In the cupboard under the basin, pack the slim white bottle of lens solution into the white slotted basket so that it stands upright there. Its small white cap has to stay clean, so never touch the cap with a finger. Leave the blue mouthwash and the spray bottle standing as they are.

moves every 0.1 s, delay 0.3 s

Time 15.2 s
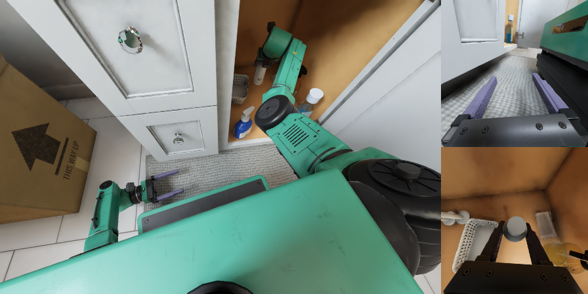C564 R546626415502580560600501496042e534581306 L460665292593507536537481409080e434608227

R475497491500482500500e488492500
R473498492500481500500e494494501
R472499493500481500500e496494501
R471500494500483500500e496494502
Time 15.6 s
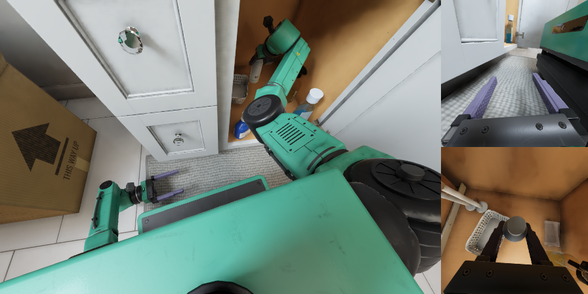C564 R537620411485580559597500524042e527579305 L460665292593507536537481409080e434608227

R471499495500485500500e498494502
R477499497500489500500 L500499500
R483500499500493500500
R491500500500496500500
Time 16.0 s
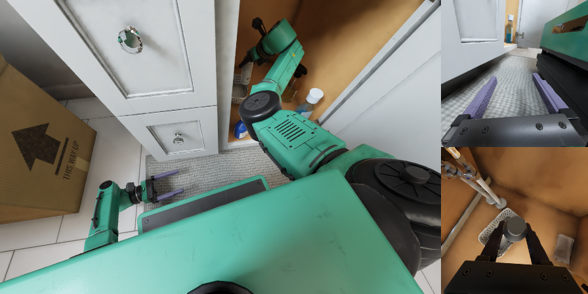C564 R525620408470580552587500550042e524576305 L460665292593507536537481409080e434608227

hold
hold
hold
R500506499
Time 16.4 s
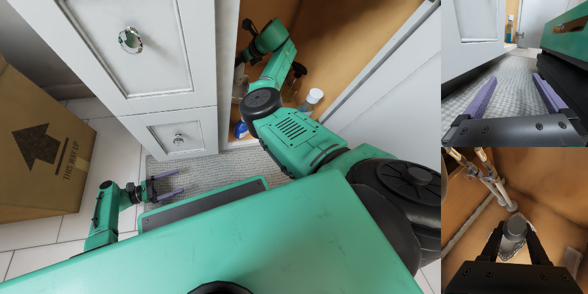C564 R517621407464580548580500560042e525574306 L460666292593507536537481409080e434608227

R500515499e500500500
R500523500e502501499
R500525500e505503500
R501524499e506503501
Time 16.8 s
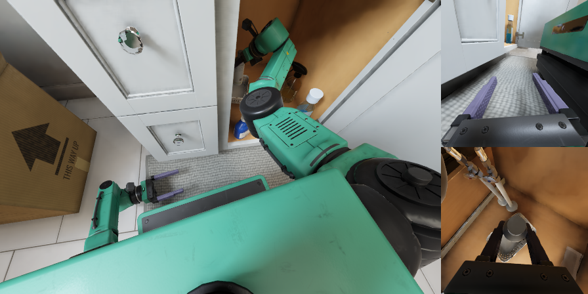C564 R517622407464580548580500560042e525575306 L460665292593507536537481409080e434608227

R500519499e506503501
R500512499
R500507499
hold
